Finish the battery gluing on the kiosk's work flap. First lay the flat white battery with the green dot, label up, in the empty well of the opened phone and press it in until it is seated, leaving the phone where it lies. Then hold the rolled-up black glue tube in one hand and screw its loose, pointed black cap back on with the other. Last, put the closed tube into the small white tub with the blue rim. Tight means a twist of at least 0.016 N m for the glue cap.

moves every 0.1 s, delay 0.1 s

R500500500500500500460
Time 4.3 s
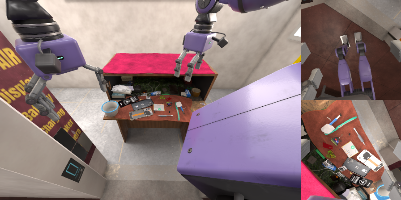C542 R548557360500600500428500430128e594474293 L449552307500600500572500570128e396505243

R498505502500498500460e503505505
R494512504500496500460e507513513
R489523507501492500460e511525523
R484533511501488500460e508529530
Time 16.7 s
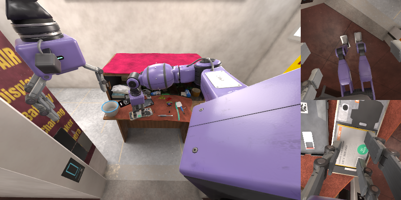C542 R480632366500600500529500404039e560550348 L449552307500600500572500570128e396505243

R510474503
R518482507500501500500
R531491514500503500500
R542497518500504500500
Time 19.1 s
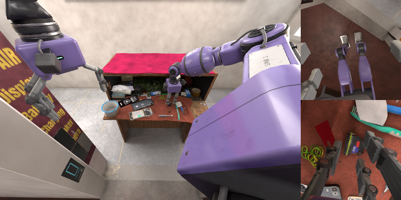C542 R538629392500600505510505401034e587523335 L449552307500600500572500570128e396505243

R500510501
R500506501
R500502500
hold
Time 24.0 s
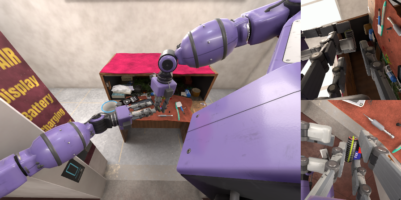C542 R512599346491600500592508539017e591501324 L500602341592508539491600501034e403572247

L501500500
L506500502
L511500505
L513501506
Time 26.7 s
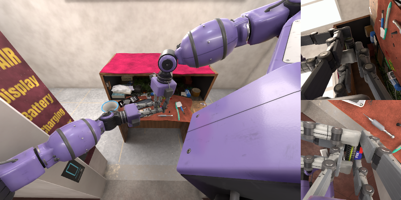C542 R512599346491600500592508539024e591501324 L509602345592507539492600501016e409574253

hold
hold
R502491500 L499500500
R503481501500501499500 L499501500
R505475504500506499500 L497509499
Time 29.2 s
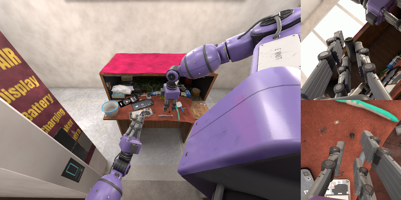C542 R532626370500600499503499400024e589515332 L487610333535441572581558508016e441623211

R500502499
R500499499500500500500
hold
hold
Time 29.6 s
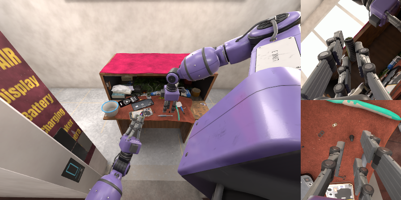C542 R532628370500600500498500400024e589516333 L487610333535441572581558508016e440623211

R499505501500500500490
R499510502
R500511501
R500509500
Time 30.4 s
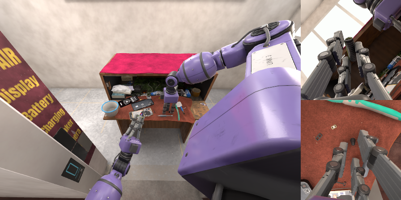C542 R532633371500600500498500400014e588521334 L487610333535441572581558508016e440623211

R500500500
hold
R500500500500500500492
hold
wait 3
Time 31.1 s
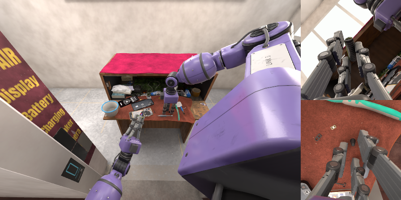C542 R532634371500600500498500400014e588521334 L487610333535441572581558508016e440623211

hold
hold
hold
hold
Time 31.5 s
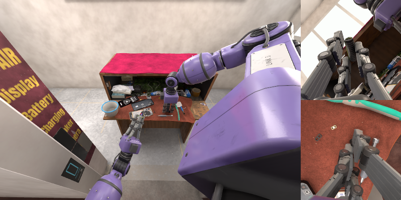C542 R532634371500600500498500400000e588521334 L487610333535441572581558508016e440623211

hold
hold
hold
hold
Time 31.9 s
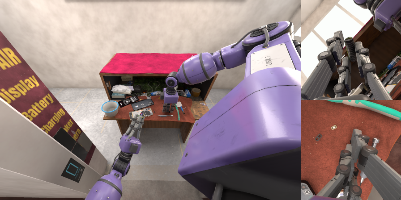C542 R532634371500600500498500400000e588521334 L487610333535441572581558508016e440623211

hold
hold
hold
hold
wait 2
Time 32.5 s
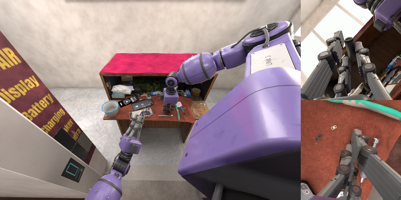C542 R532634371500600500498500400000e588521334 L487610333535441572581558508016e440623211

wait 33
R500495500
R500489500
R500485500
R500485500
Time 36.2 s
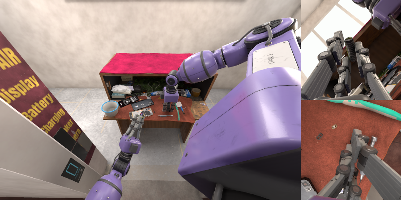C542 R532631371500600500498500400000e589519334 L487610333535441572581558508016e440623211

R500486500
R500488500
R500493500
hold
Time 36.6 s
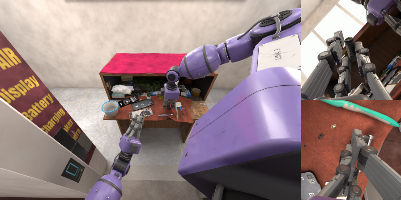C542 R532625371500600500498500400000e589515332 L487610333535441572581558508016e440623211

hold
hold
hold
hold
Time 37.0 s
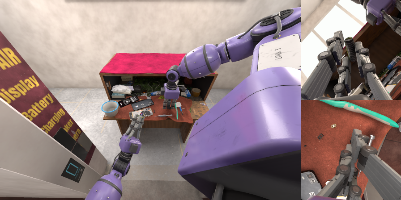C542 R532625371500600500498500400000e589514332 L487610333535441572581558508016e440623211

hold
hold
hold
hold
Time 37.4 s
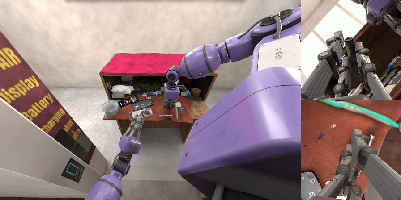C542 R532625371500600500498500400000e589514332 L487610333535441572581558508016e440623211

hold
hold
hold
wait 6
R500500500498500503500
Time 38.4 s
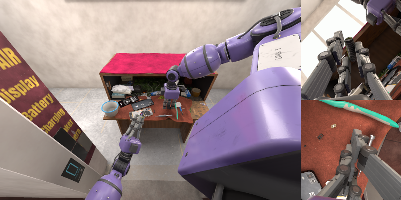C542 R532625371500600500498500400000e589514332 L487610333535441572581558508016e440623211

R501499501496500506500
R503499501495500510500
R503499501494500513500
R504499502493500515500
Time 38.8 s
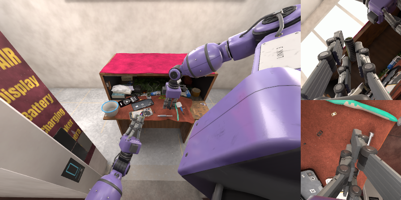C542 R532625371491599495499495400000e589512331 L487610333535441572581558508016e440623211

R503499502492500516500
R503499502492500515500
R503499502493500514500
R502500501495500511500
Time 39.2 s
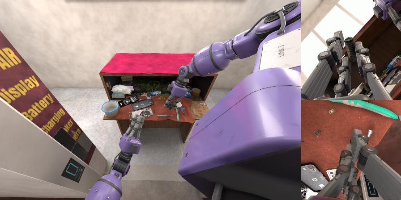C542 R534625371472595485500485401000e590511330 L487610333535441572581558508016e440623211

R501500501496500508500
hold
hold
R500500500500500500500
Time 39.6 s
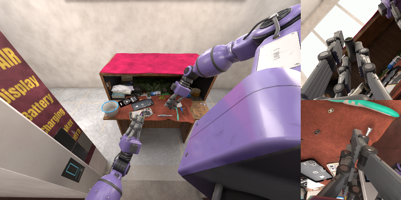C542 R535624372458588478503478403000e590513330 L487610333535441572581558508016e440623211

hold
hold
R496494498501495503500
R491487496501488507500
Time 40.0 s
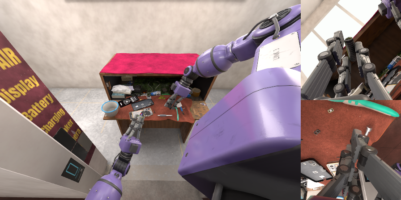C542 R535624372458588478503478403000e590513331 L487610333535441572581558508016e440623211

R487480494502481510500
R483475491502477513500
R481471490502474514500
R480470490502472515500
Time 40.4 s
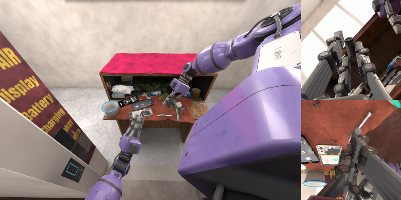C542 R529616369452582469531483406000e590513330 L487610333535441572581558508016e440623211

R478471490502472515500
R476472489501473515500
R474473487501473515500
R471475486501473514500
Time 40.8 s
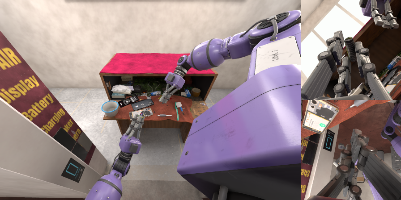C542 R520603365452573451569497428000e589517333 L487610333535441572581558508016e440623211

R468476485500473513500e485522514
R466478485500474513500
R469481485500478512500
R475487486500483509500
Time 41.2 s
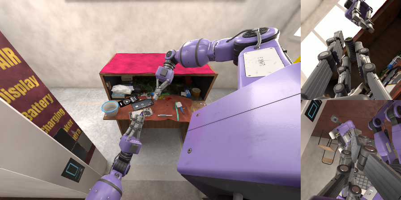C542 R508593359460565436589513457000e582526339 L487610333535441572581558508016e440623211

R483494488500489506500
R489502489500494503500
R493507489500498502500
R495508489
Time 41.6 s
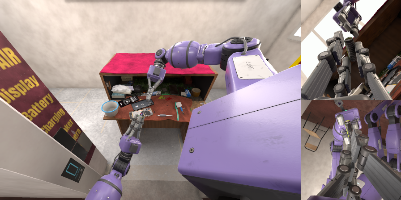C542 R499589354468561428595523478000e578531342 L487610333535441572581558508016e440623211

R497505493
hold
hold
hold
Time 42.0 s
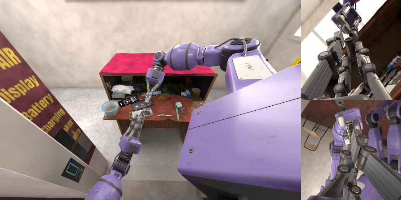C542 R496592350468561427595525479000e578532342 L487610333535441572581558508016e440623211

R504501500
R506502499
R505501499
hold
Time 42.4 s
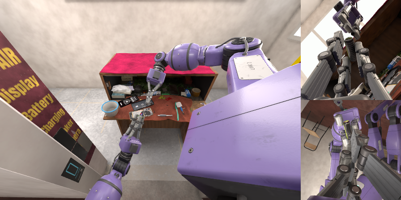C542 R498592350468561427595525479000e579531341 L487610333535441572581558508016e440623211

R500500500
hold
R499500500
R496501498
R493502496
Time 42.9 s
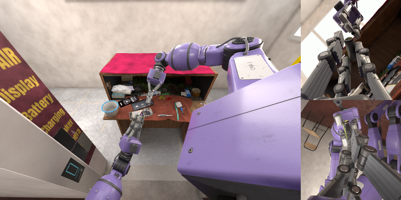C542 R498592350468561427595525479000e579531341 L487610333535441572581558508016e440623211

R493503495
R495504496
R497504495
R498504495
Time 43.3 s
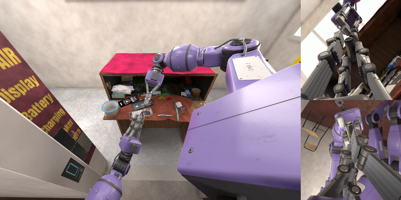C542 R495593348468561427595525479000e578532342 L487610333535441572581558508016e440623211

R498504495
R498503496
R499502497
R500501499
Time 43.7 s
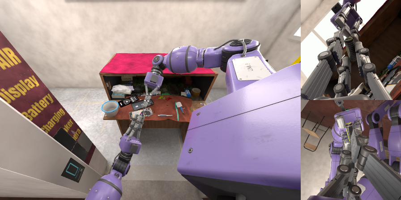C542 R495595346468561427595525479000e578533342 L487610333535441572581558508016e440623211

hold
hold
R499501498
R499503497
R498504496
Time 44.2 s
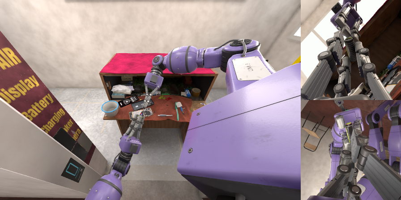C542 R494595345468561427595525479000e578533342 L487610333535441572581558508016e440623211

R498503496
hold
R500501499
hold
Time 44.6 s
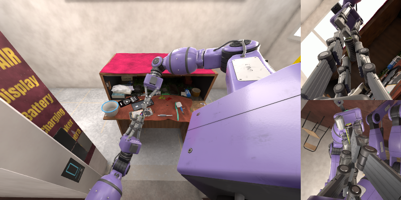C542 R494597344468561427595525479000e579533342 L487610333535441572581558508016e440623211

R500500500
R500500500500501499500
R499500500497506493500 L500500501502497503500
R497501500493512485500 L500499500504493508500
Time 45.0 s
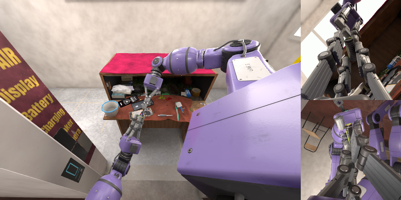C542 R494597344468561428595523477000e579533342 L487610333536441572581559508016e440623211

R496501500489520475500 L500499500505489513500
R495501501486526468500e495496503 L500499500507486516500
R495501501485529466500 L500499500508485517500
R496502502485529465500 L500499500508485517500
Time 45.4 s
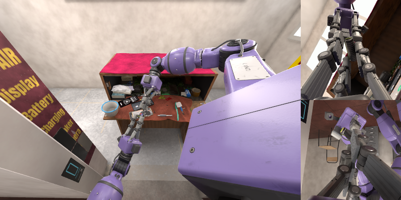C542 R492597345468561427583480447000e577533343 L487610333535441573564572527016e443625210

R497503502484529465500 L501499500508485518500
R497504503484529465500 L501499501508484518500
R498504503485529465500 L500499501508484518500
R499504502485530464500 L500500500508485517500
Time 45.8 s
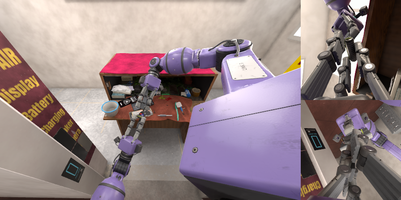C542 R491598346468561427539438432000e575533344 L487610333534442574538580546016e448626207

R500504502485530464500 L500499500507485517500
R501505502484529465500e496497502 L500500501507484518500
R502505502484529465500 L500500501508484518500
R502505501485529465500 L500500501508484517500
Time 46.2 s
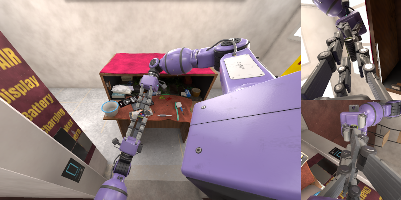C542 R491600348468561427463421451000e573532344 L487610332534442574500579562016e453628205

R503504500485529465500 L501500501507484517500
R504504500485529465500 L501500500507484518500
R505504499485529464500 L501500501507485518500
R505503499485530464500 L501500501508485518500
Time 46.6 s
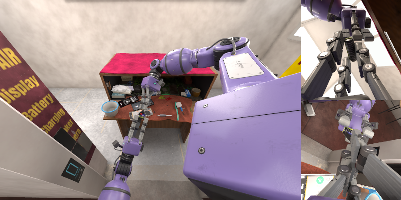C542 R492601348468561427419443488000e572532344 L488610332532442575469568566016e460629204

R505502498485530465500 L501500501508484518500e512501500
R505501497485529465500 L501500501508484518500
R505500497485529465500e500493499 L501500501507485518500
R505500497484529465500e502492498 L501500501507485517500
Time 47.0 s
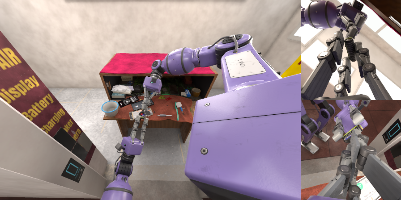C542 R494602348468561428409502542000e573530344 L488610332531441575435545562016e465629204

R504499496484529465500e502493498 L501500500508485517500
R504498496485529465500 L501500501508485518500
R503498496485529465500 L501499501508484518500
R502497496485529465500 L501499500508484517500
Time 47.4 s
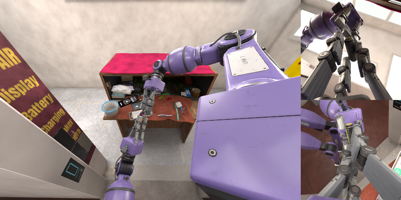C542 R496602346468561427443549566000e574526343 L488610332530441575416521550016e470630204

R501497496485529465500 L501499500508485517500
R501497496485528466500 L500499501507486517500
R500498497488523472500 L500499501506488513500
R500499498491516480500 L500499500505491509500
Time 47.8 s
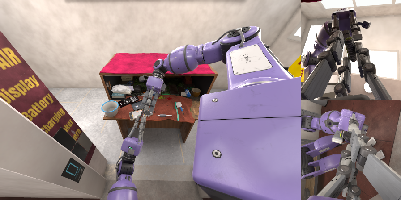C542 R496600344468561427513579560000e575524342 L488610332529440574405489528016e476629204

R500500499495508489500 L500499500503496505500
L500499501501499501500
hold
R501501500501500500500
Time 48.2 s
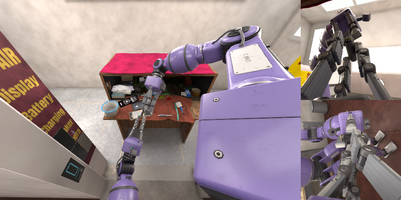C542 R496599344468560427531579552000e575524342 L489610332529439574404482523016e478629205

hold
hold
R500501500500499500512
hold
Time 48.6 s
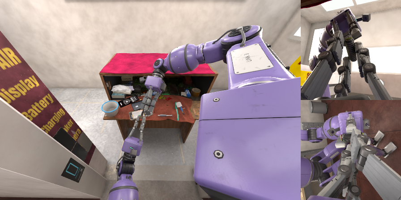C542 R496599344468561427531579553000e575524342 L489610333529439574404482523016e478629205

hold
hold
hold
R500501500501498502500 L500499501499501499500
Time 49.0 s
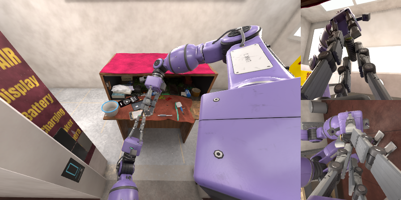C542 R496599344468561427531579552014e575524342 L489610332529439574404482523016e478629205

R500502500504493508500 L500499501497506492500
R500503501507487515500 L499499500493513484500
R501504502511479525500 L499499500489521474500
R500505502514472533500e496502502 L499499500486527467500
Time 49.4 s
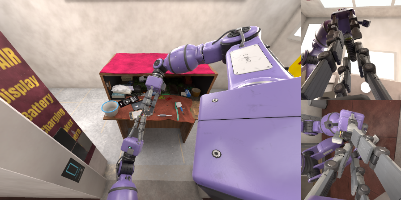C542 R496600345468561428510578561014e575524342 L488610332529440575407501537016e476629204

R499505503516470536500 L499499501485530464500
R498504503516469536500 L498499501484531463500
R498504502516469536500 L499500501484531463500e468498502
R497504502516469536500 L499500501484531463500
